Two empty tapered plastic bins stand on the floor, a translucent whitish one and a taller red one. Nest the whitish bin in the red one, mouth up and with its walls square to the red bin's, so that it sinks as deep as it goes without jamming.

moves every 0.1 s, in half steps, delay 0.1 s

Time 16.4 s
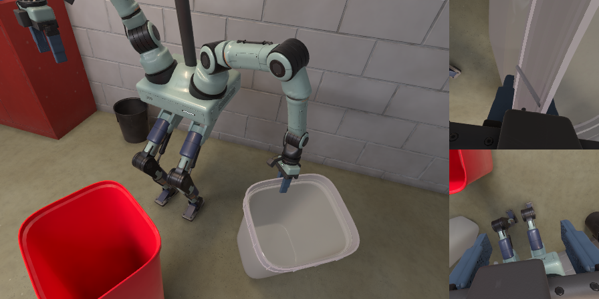C542 R385580437500600500424500565094e397519511 L572696416492598482523484404028e551567422

hold
hold
L503492498493500497500
L503492498
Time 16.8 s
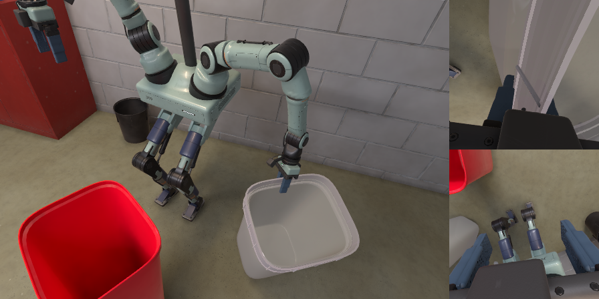C542 R385580437500600500424500565094e397519511 L572696416492598482523484404028e551567422

L505492497492500498500
hold
hold
hold
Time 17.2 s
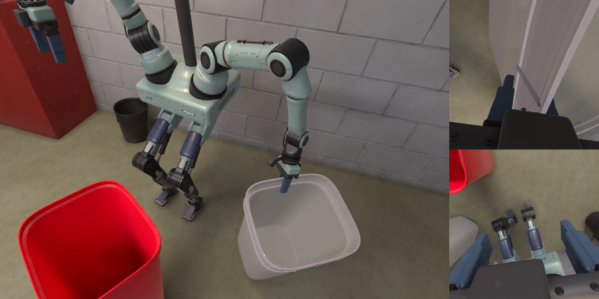C542 R385580437500600500424500565094e397519511 L572695416492598481523483404028e552567422

L502492499
R498490501e500492500 L502484496e497486499
R498474501e498476501 L501468494e496470498
R497454499e498460501 L501448494e496452498
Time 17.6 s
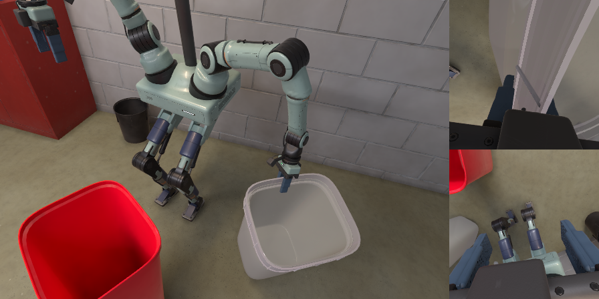C542 R385579437500600500424500565094e397519511 L572695416492598481523483404028e551567422

R497440499e497450499 L501434494e496436500
R499436498e497448499 L500430493e496432500
R499440498e497448499 L500432493e498434501
R499444498e496446500 L500438496e500440500
